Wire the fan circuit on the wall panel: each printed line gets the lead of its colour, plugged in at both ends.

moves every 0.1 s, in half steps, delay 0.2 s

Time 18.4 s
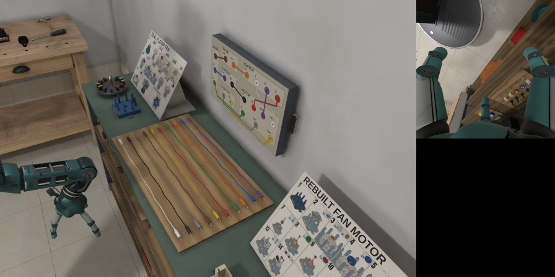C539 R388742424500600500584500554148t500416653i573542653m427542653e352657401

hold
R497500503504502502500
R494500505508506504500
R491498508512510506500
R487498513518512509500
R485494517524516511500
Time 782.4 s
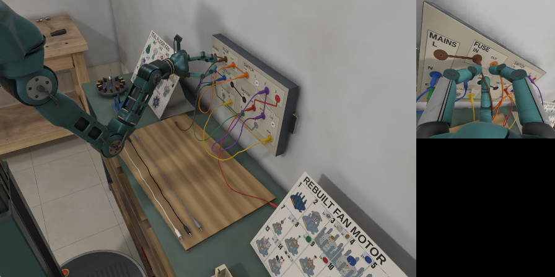C539 R502636524598501518518499402017t500483653i514508652m486508653e415678458

R420500452
R416500457498500501500m500500499
R412508484497498505500
R410520513496496514500t500499500
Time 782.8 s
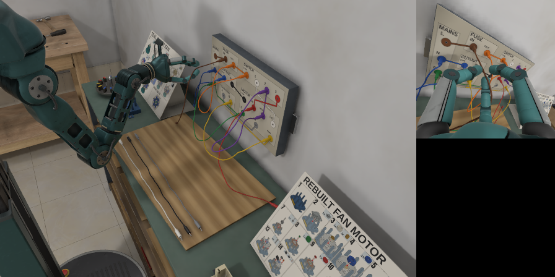C539 R486636515598501518518499402017t500484652i514508652m485509653e405683450

R420532531492494525500
R432540534487492531500
R447546533486490534500
R457548530488490536500
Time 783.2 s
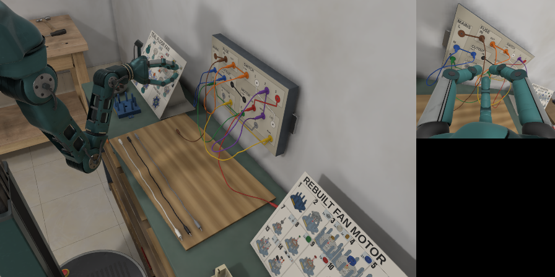C539 R467640516597511521522498402017t500483652i514508652m485509652e398685449

R465548526489492537500
R470548527486492537500
R477550526486494537500
R482550525488494536500
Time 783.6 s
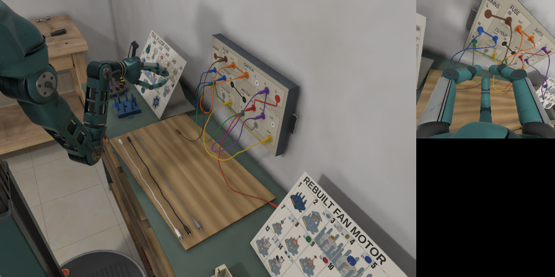C539 R457651523589537525529496404017t500483652i514508652m485509652e398683455

R483550524489496537500
R486550524487496538500
R490550523487496538500
R493552523488498536500
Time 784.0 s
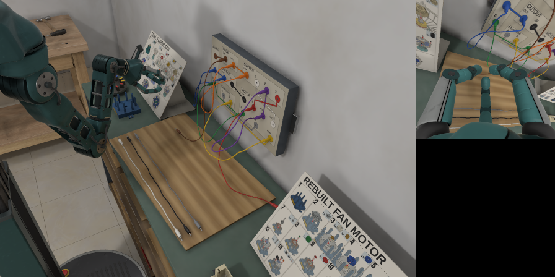C539 R452662528575561525534497406017t500483652i514508652m485509652e401680461

R495552522488498536500
R496552524489498537500
R502554524489500537500
R505556525489500537500
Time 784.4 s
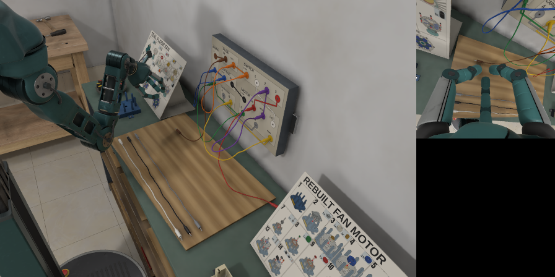C539 R450674533555581520536498407017t500483652i514508652m485509652e406677466

R507558525488500536500
R510562525488502536500
R517566527488502536500
R524570530488502536500
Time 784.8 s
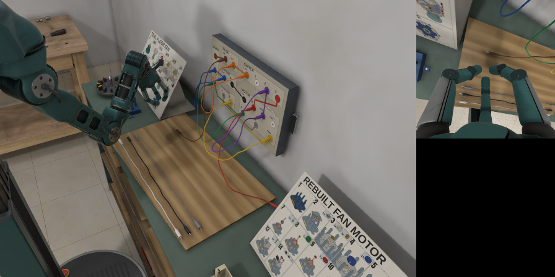C539 R450686538531594512536500407017t500483652i514508652m485509652e413673470

R535576531490502532500
R544578532493502526500
R549574525497502515500
R549562519
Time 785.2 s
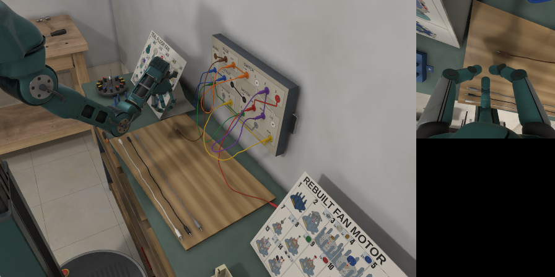C539 R455701544506600503534501406017t500483652i514508652m485509652e421666475

R536550512
R521536506
R508522501
hold
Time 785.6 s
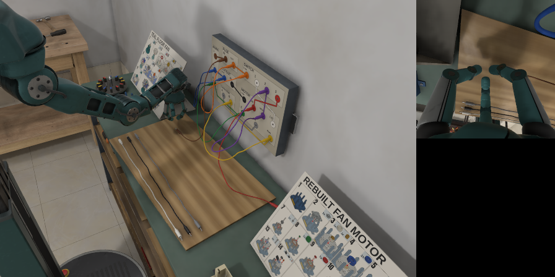C539 R464714548499600501533502406017t500483652i514508652m485509652e429658479

hold
hold
Rt500484500m501499501
hold
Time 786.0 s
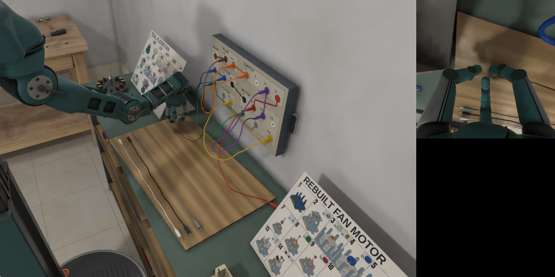C539 R465717548499600502533502406017t500483652i514508652m485509652e430657479

Rt500483500m501499500
Rt500488500
hold
hold
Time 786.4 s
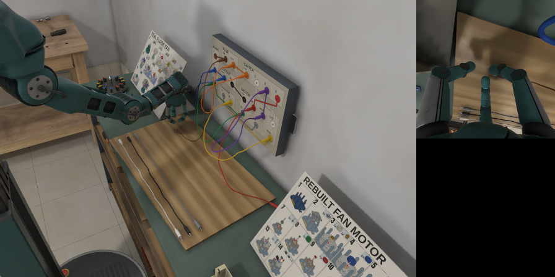C539 R465717548500600502533502406027t500467653i514508652m486508653e430657479

Rt500499500
hold
hold
R501500492500494500500
R503500485500490500500
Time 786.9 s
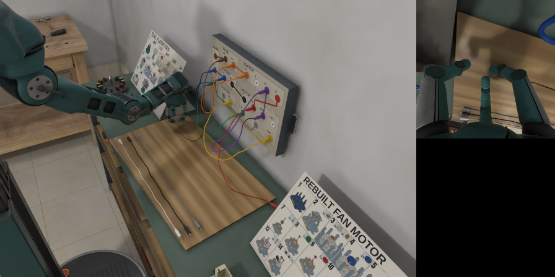C539 R465717548500600502533502406032t500459653i514508652m486508652e430657479

R505502475500484500500
R508502468498480501500
R507502464498478501500
R505500468500478500500
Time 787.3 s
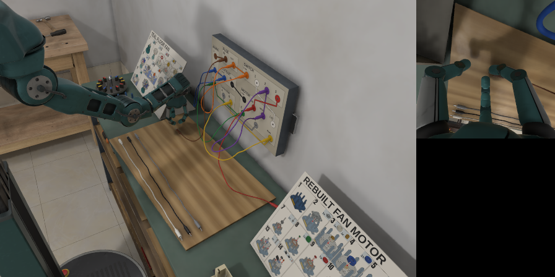C539 R465717544500600502542502409032t500459653i514508652m486508652e430658477

R504500473500482500500
R503500482498488501500
R502500490498494501500
hold
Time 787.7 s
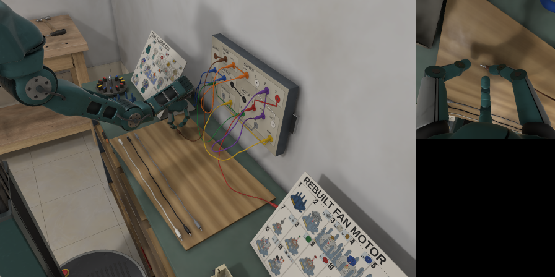C539 R466717538499600502554502416032t500459653i514508652m486508652e431660474

hold
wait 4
R508502491500496500500
R515504480502494499500
R520506476502494499500
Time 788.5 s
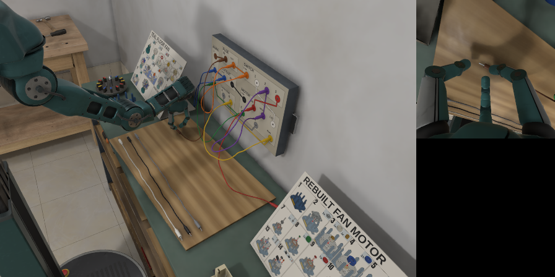C539 R467718537499600501555502417032t500459653i514508652m486508652e432660474

R516506479500494500500
R510502487500496500500
hold
hold
